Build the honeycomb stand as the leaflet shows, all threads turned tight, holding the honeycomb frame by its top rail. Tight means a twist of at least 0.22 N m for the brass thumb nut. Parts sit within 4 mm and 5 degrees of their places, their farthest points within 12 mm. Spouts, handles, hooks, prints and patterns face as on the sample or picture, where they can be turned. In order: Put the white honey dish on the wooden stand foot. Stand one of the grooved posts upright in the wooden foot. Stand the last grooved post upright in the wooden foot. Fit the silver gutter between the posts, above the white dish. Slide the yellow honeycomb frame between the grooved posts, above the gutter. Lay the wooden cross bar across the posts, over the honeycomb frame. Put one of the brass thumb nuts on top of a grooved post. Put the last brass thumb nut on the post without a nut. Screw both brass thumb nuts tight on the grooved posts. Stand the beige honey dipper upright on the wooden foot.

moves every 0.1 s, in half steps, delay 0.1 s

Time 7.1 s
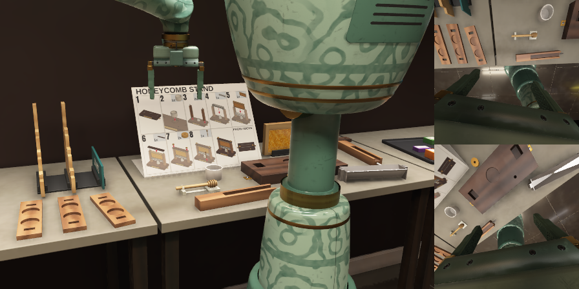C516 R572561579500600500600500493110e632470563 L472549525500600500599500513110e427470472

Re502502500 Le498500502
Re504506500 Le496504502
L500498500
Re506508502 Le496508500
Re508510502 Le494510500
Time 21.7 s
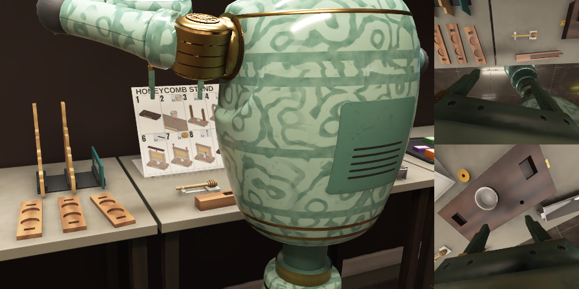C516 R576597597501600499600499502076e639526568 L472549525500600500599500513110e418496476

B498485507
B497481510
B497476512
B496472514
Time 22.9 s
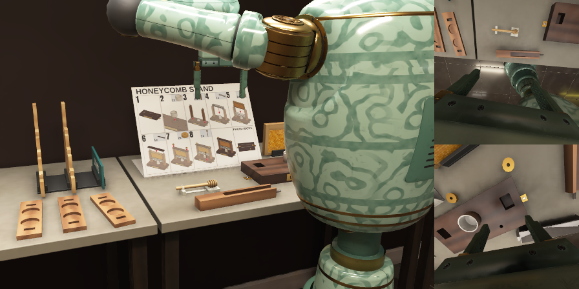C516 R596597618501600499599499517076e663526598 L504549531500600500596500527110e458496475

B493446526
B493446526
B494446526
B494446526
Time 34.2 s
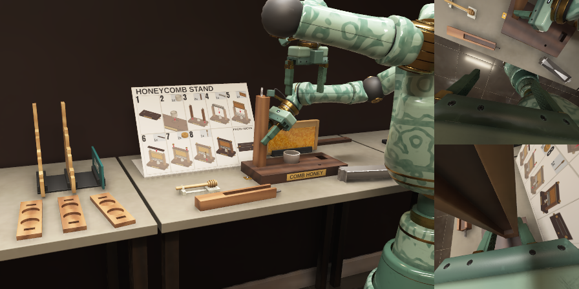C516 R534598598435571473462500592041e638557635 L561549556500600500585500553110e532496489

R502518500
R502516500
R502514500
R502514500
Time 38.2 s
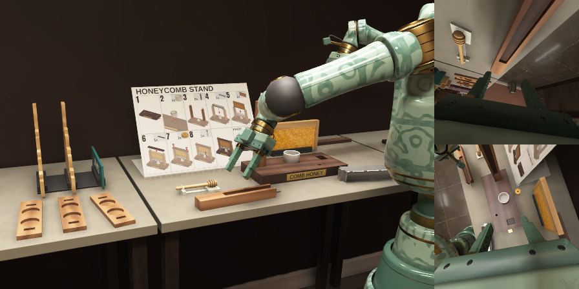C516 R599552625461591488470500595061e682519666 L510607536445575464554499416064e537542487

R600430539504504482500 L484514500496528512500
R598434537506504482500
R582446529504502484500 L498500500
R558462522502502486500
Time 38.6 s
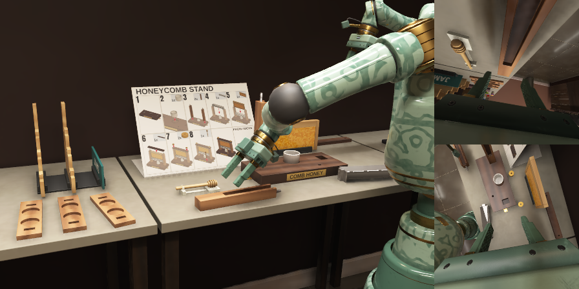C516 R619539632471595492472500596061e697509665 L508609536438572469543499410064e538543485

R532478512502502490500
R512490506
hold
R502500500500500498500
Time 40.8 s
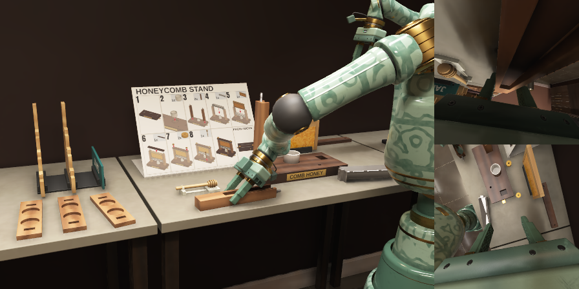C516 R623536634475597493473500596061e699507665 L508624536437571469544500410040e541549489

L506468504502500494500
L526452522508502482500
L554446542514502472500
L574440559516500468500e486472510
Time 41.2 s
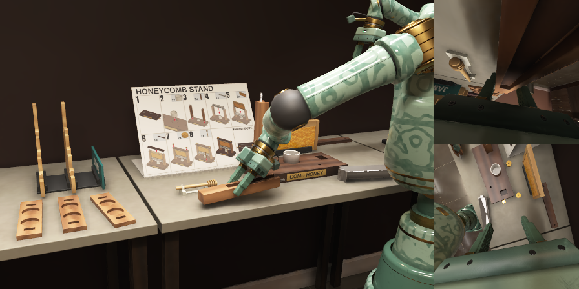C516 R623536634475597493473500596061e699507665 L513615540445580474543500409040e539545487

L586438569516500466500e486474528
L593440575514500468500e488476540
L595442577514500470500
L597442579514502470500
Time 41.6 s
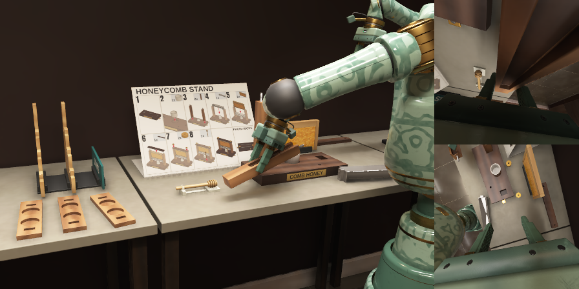C516 R623536634475597493473500596061e699507665 L532603556465592483542500409040e536540494

L597442579516502468500
L599446579516502468500
L599448581516500466500
L599450585516500464500
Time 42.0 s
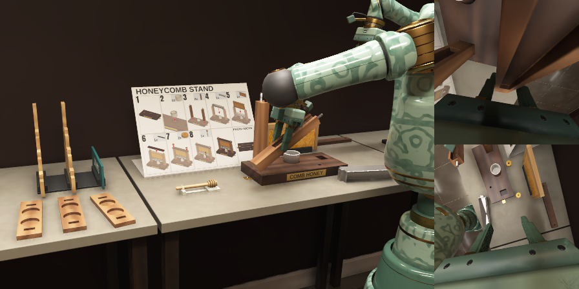C516 R623536634475597493473500596061e699507665 L553591572488599494541500409040e536536506

L597452587516502464500
L597458593518502460500e524516562
L595460597520502458500
L591464603522500454500
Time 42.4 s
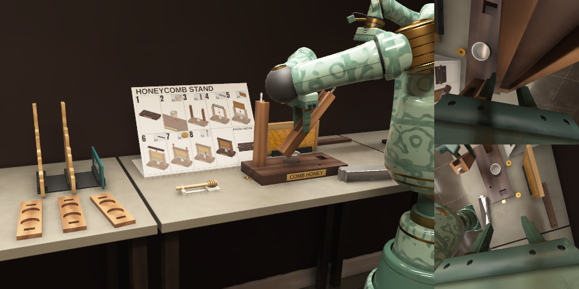C516 R623536634475597493473500596061e699507665 L572582592516599506540499408040e541538520

L585466607524500452500
L583478609524502448500
L579494607526502446500
L565528588522500452500
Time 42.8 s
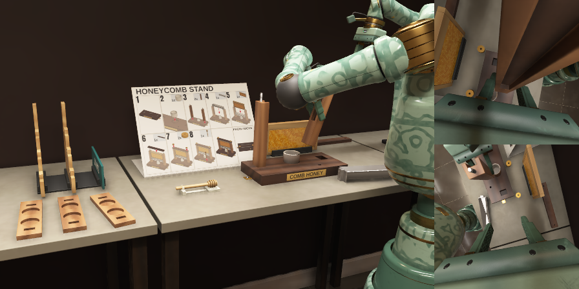C516 R623536634475597493473500596061e699507665 L590578614551584520538499408040e552546532

L546556562518498462500
R500498498 L524558532512498478500
L508544510506498490500
L502524500
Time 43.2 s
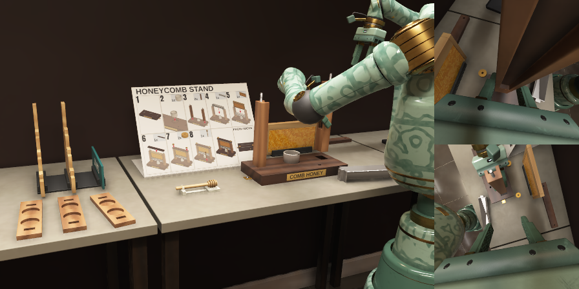C516 R623536634475597493473500596061e699507665 L595589623565571527539500408040e561555535

hold
hold
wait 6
L502502498
L502506498
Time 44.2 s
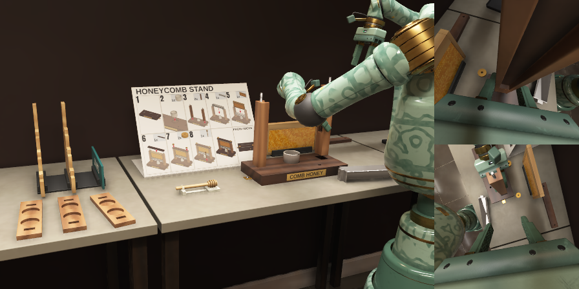C516 R623536634475597493473501596061e699507665 L596590623565571528539500408040e562556535

L502508498500502498500
L502508500
L500508500
L500508498
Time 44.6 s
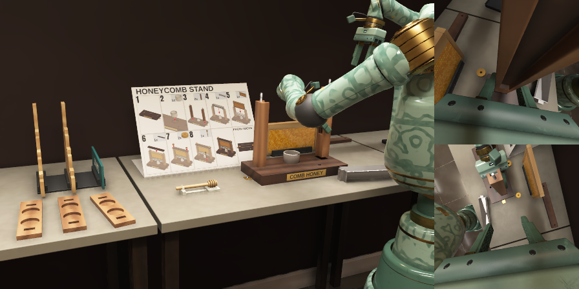C516 R623536634475597493473501596061e699507665 L596592623566570527538499408040e563557535

L500508498
L500510498
L500510500
L500508500
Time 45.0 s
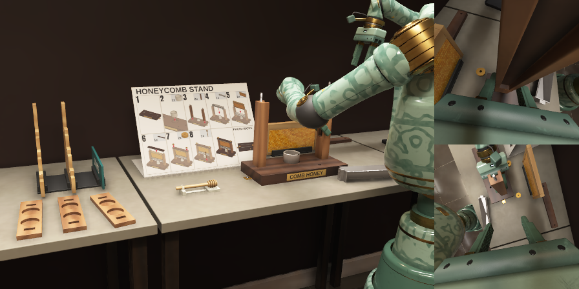C516 R623536634475597493473500596061e699507665 L596594623566570527538499408040e563558535

L500510498
L500512498
L500514500
L500514500
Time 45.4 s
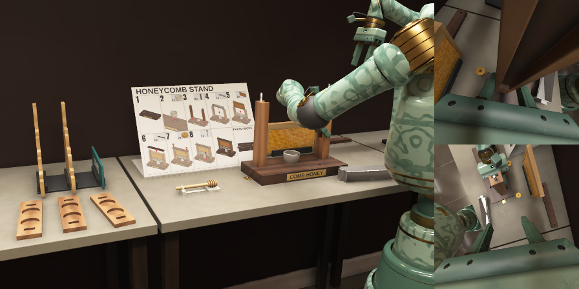C516 R623536634475597493473500596061e699507665 L596596623566570527538500408040e564558535

L502514498
L502514498
L500514498
L500514500
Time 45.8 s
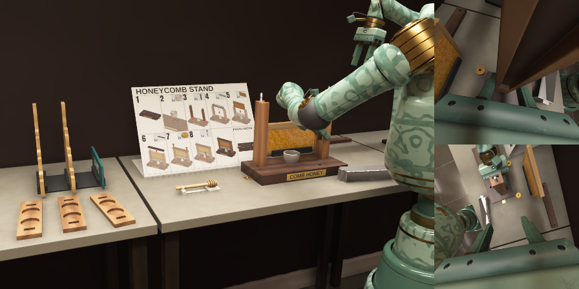C516 R623536634475597493473500596061e699507665 L596598623566570527538500408040e565559535

L502512500
hold
hold
hold
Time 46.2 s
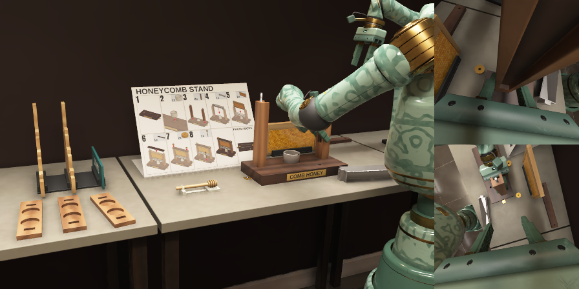C516 R623536634475597493473500596061e699507665 L596600623566570527538499408040e565559535

L500506498
L500510498
L502514498
L502512500
hold
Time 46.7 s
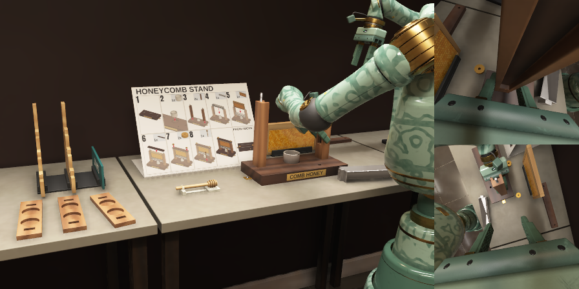C516 R623536634475597493473500596061e699507665 L596600623566570527538500408040e565559536

hold
L500504498
L500498498
L502496498
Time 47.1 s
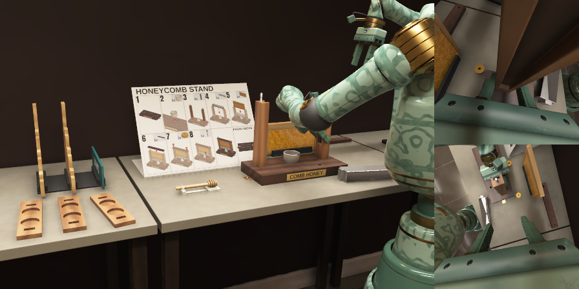C516 R623536634475597493473501596061e699507665 L596601623566570527538499408040e565560535

hold
hold
hold
L500496500500500500520
hold
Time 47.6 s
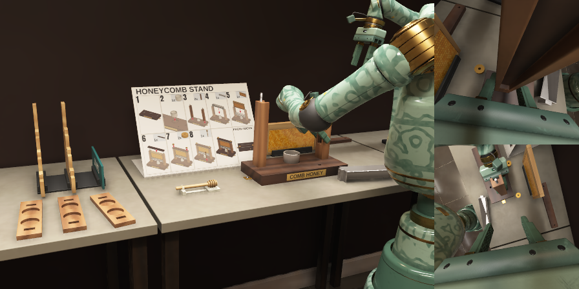C516 R623536634475597493473501596061e699507665 L596600623566570527539500408043e565560535

L500498498
hold
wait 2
L494492496
L482480492
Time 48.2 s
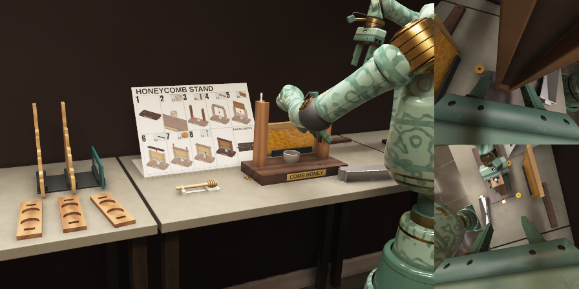C516 R623536634475597493473501596061e699507665 L596600623566570527539500408060e565559535

L468468488500496502500
L458460484498488504500
L452464492494472506500
L446480504490448512500e474500464
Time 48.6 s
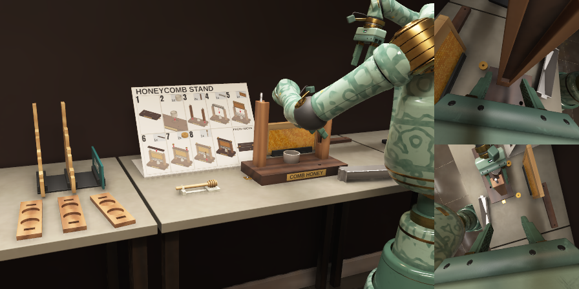C516 R623536634475597493473501596061e699507665 L589593620562572531545500410060e558557530

L442498512488432516500
L440508514486426516500
L432522514482426514493
L422536515482426510500
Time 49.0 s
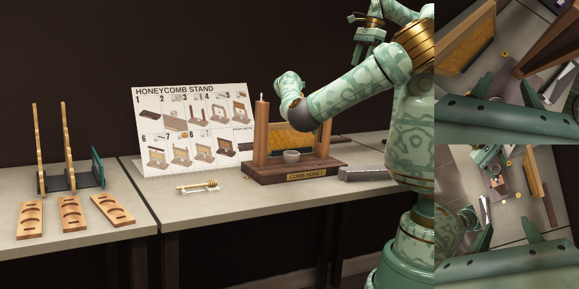C516 R623536634475597493473501596061e699507665 L576593623534581547582499442060e555557525

L418548513482424508500
L422556513480424506500
L432558514480424502500
L444554514480426500500
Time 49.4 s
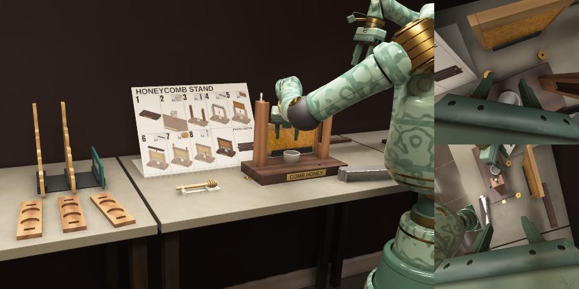C516 R623536634475597493473500596061e699507665 L561602625507589546599499487053e556557528

L458542510482436498500
L476524504488450498500
L490512498492468500500
hold
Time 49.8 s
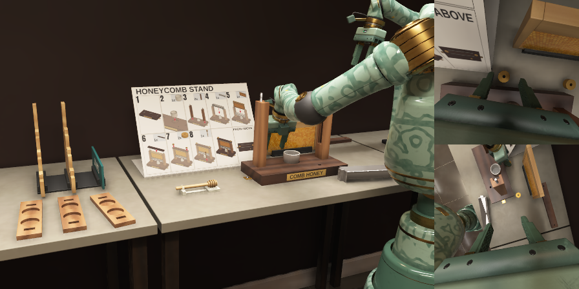C516 R623536634475597493473500596061e699507665 L551612628489594533593499536053e563555538

hold
hold
L500512500
L500526502
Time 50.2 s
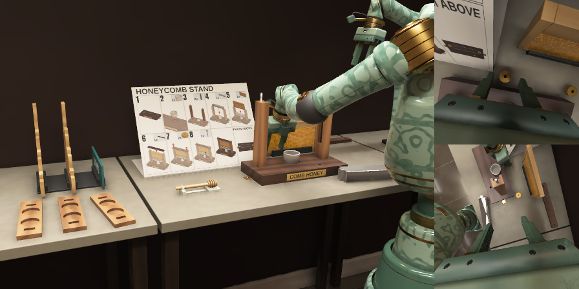C516 R623536634475597493473500596061e699507665 L551612628487594531592500539053e563555538

L500544502
L500552502
L500542500
L500524500
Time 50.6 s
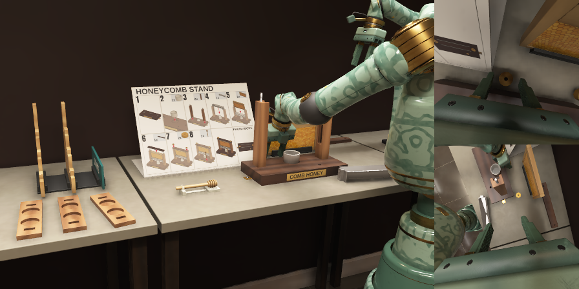C516 R623536634475597493473500596061e699507665 L551622628488594531592500538053e567556540

L500512500
L502508498
L500508498500500498500
hold
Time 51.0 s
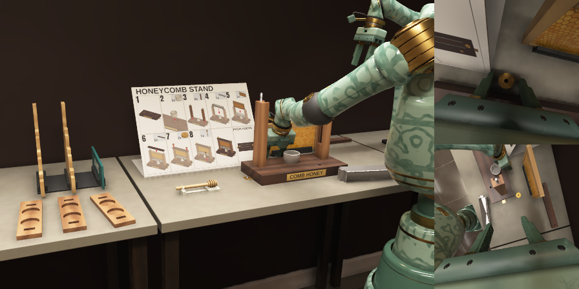C516 R623536634475597493473500596061e699507665 L551624628487594531592500538053e568556541

hold
L500502500500500498471
hold
L502502500
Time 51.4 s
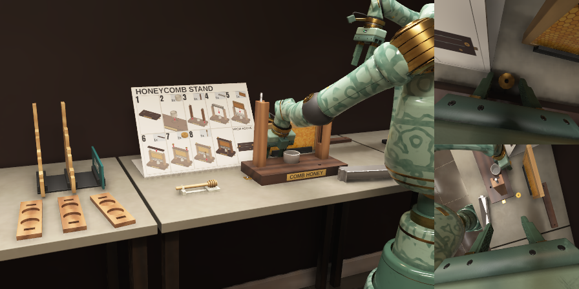C516 R623536634475597493473500596061e699507665 L551624628488594531592499539033e568556541

hold
hold
hold
L500480498500500500490
R500502498 L502456496
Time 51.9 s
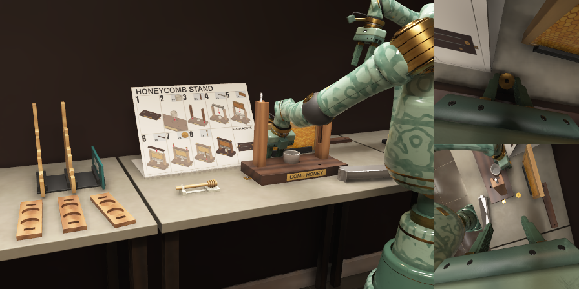C516 R623536634475597493473500596061e699507665 L551624628488594531592499538031e568556541

R500512492502500496500 L512424486
R502528486502502490500 L524400470
R502556472504504484500 L536394448e456504448
R500582462506504480500 L546400432e458502446
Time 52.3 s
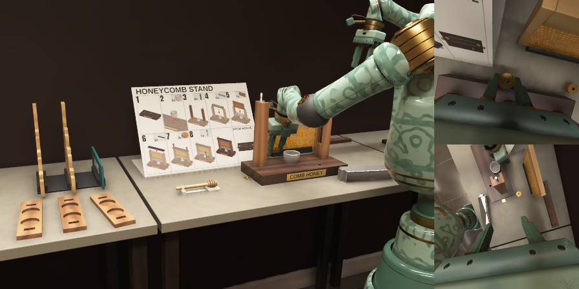C516 R623540632480598494474501597061e695508665 L554607624488594532592499539031e560557532

R500598454508504476500 L549408420
R502602450508504476500 L543414412
R504604446506504478500 L519422400
R506604444504504482516 L491430394
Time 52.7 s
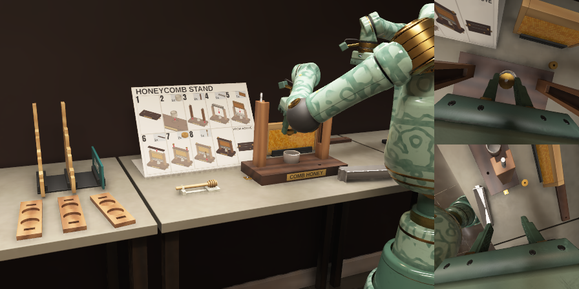C516 R623562622497600499477500597061e679515667 L564588606488594532592499538031e551557519

R510600440504504484500 L457450394
R514596436504504484500e430566480 L429474400
R522590430504504484500 L411502409
R527586424502504484500 L401524417
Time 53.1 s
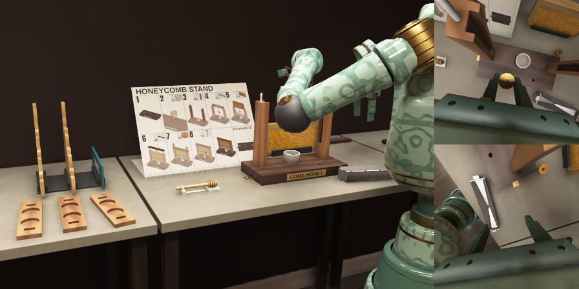C516 R626583609511599502480500598077e664528663 L553579585488594532592499538031e543553498

R531580426502504484500 L397540425500500500500e507512404
R530572436502504484500 L398548431e515514418
R522556458502502486500 L402552437
R512538478502502490500 L408548443500500502500
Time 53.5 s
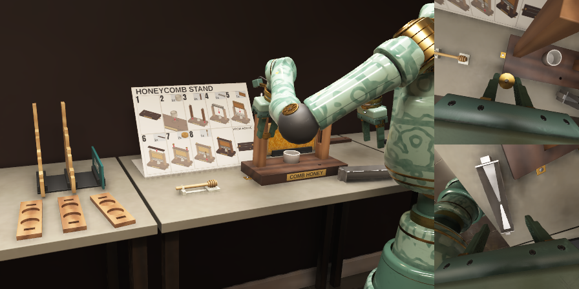C516 R632600595523597504483500599077e653540655 L531588569489594532592498538031e545555480

R504518492 L430538456
L456524470
L480510486
hold
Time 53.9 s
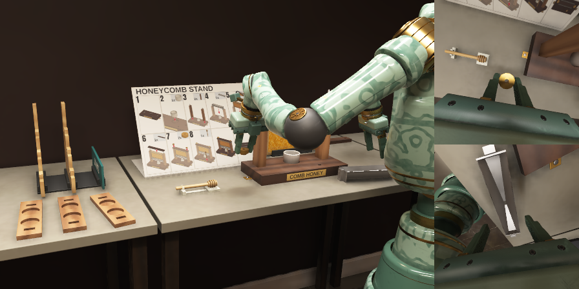C516 R633604593526596505483499599077e652542654 L518596561488594532593499538031e546555475

hold
hold
R502500500
hold
hold
L502500500
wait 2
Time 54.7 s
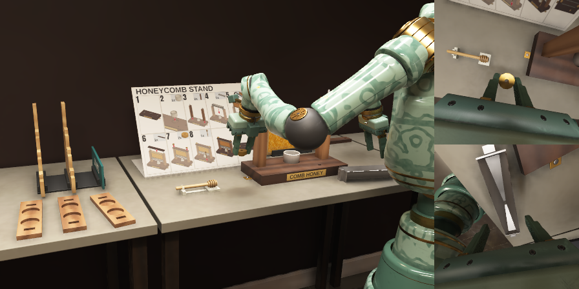C516 R633604593526597505483500599077e652542654 L518596561488594532592499538031e546555475

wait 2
Re484476504
Re472458506
Re474458504 L500498500
hold
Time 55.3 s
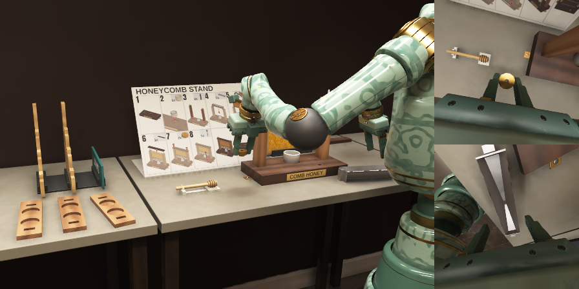C516 R633604593526597505483499599077e648535655 L518596561488594532592499538031e546555475

hold
hold
R500518500
R500540502
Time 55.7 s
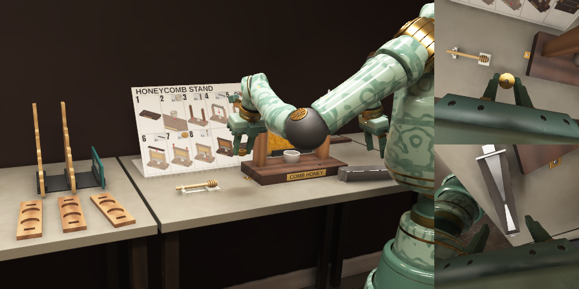C516 R633604593526597505483500599077e647535655 L518596561488594532592499538031e546555475

R500564502500498498500
R500576502
R502562500
R502536500
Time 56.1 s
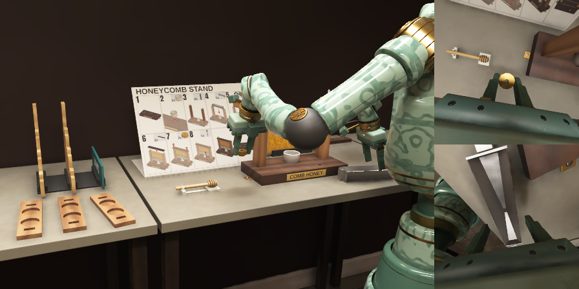C516 R633618594527596505483500598077e650545652 L518596561488594532592499538031e546555475

R500516500
R500506498
R500502500
R500500500
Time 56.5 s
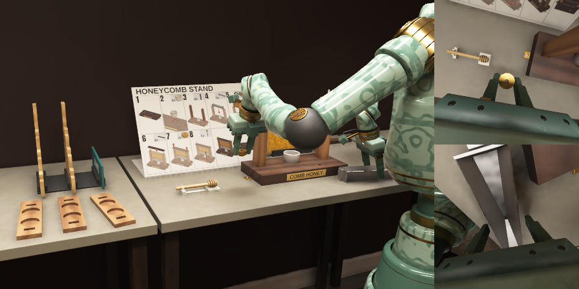C516 R633622594527596505483500598077e651546651 L518596561488594532592499538031e546555475

hold
R500500500500500502468
hold
hold
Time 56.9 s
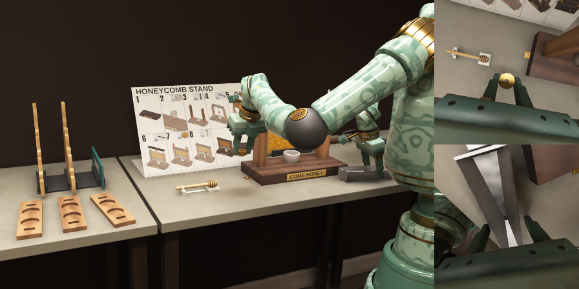C516 R633622594526596505483500598051e651546651 L518596561488594532592499538031e546555475

hold
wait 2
R500482498500500500490
R496462498500498500500
R476436494500494500500
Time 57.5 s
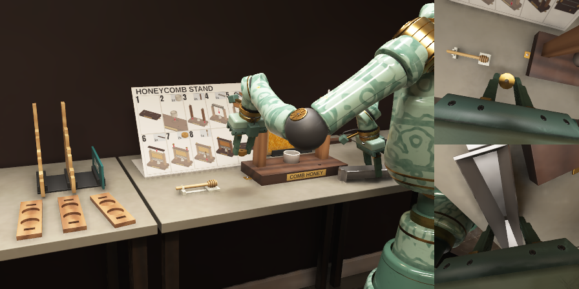C516 R633619594526596505482500598051e650544652 L518596561488594532592499538031e546555475

R452416490500492498500
R434404486500494498500
R426402483500496500500e438432484
R424404483
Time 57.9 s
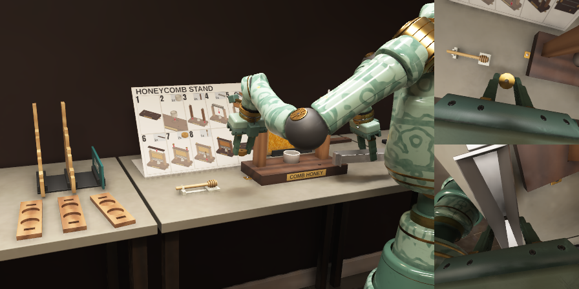C516 R622602591526596506478500598051e638530650 L518596561488594532592499538031e546555475

R422406483500498500500
R420408479500496500500
R418410477500494502500
R416412475500492502500
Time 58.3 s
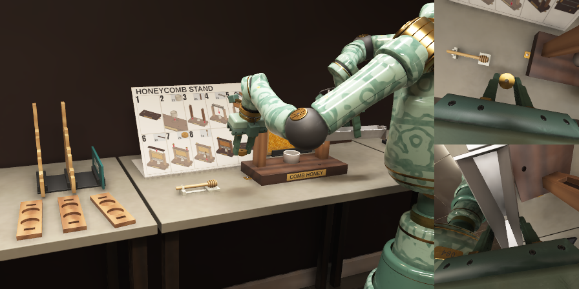C516 R605582587526596506476500597051e626514643 L518596561488594532592499538031e546555475

R414416479500492500500e456446450
R416418501500490500500
R418420527500490502500
R426424553500492502500
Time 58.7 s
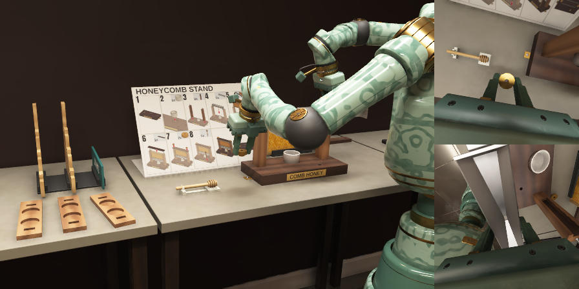C516 R586564585526596508469501595051e619503635 L518596561488594532592499538031e546555475

R434430572500494502500
R439436586500494502500e506474502
R443448588502494502500e504486500
R455482574502496500500
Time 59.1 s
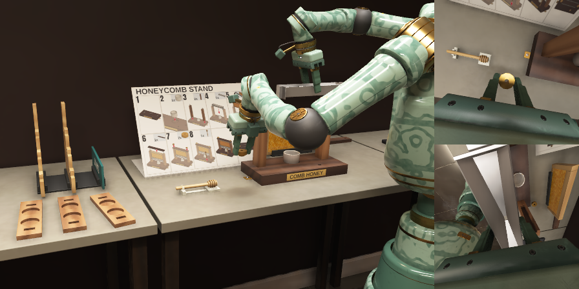C516 R572550601525596508464501593051e620497634 L518596561488594532592499538031e546555475

R468514554502496500500
R484534530
R496536510
R502524500
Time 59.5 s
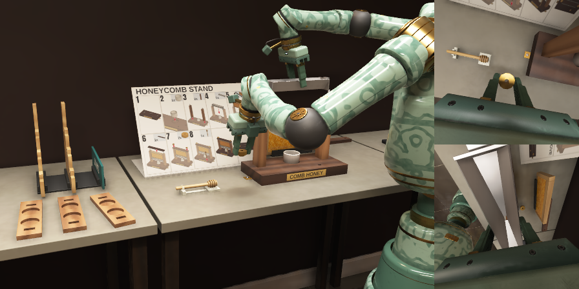C516 R566553611525596510462501592051e619502634 L518596561488594532592499538031e546555475

R502508498
hold
hold
hold
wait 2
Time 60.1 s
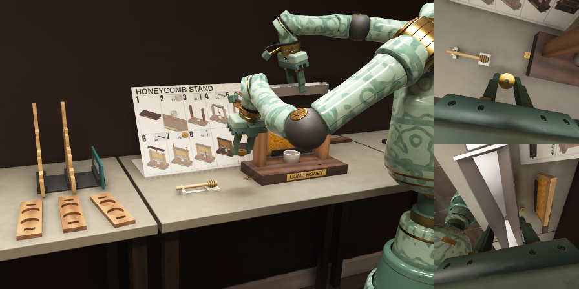C516 R566555611525596510462500592051e619502634 L518596561488594532592499538031e546555475

hold
R502500498
R502504500
R502506500
R502508500
R502508500
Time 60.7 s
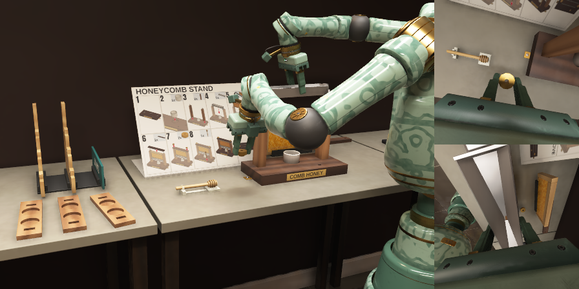C516 R566557611525596510462500592051e619504634 L518596561488594532592499538031e546555475

R502508500
R502508498
R500508498
R500508498
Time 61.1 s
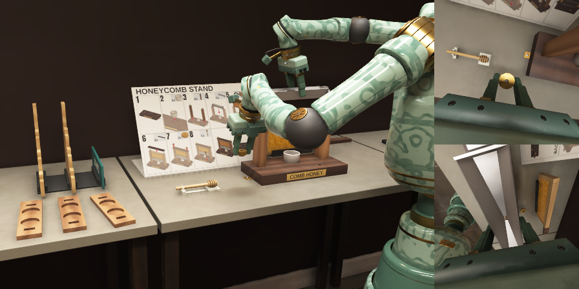C516 R566559611525596510462500592051e619505634 L518596561488594532592499538031e546555475

R502506500
R502502500
hold
hold
R500512498
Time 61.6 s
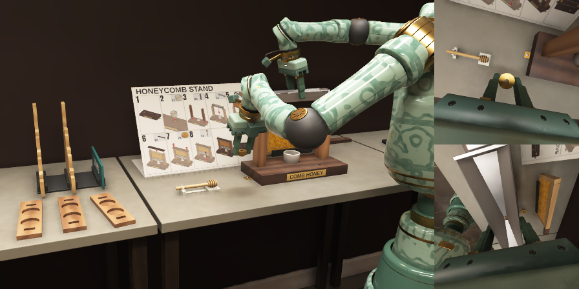C516 R566560611525596510462500592051e619506634 L518596561488594532592499538031e546555475

R502530498
R502546500
R502554500
R500558500e500552498
